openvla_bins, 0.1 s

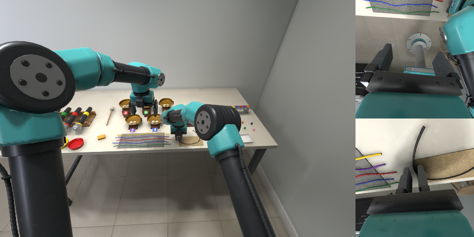R 5 116 954, 0 78 62, 100 -1 2, 17. L -156 -31 727, 0 78 63, 100 5 -6, 94. Camera 1513, 0 -78 -63

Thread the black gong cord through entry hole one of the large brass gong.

129 126 130 128 129 129 60 128 128 128 128 128 128 255
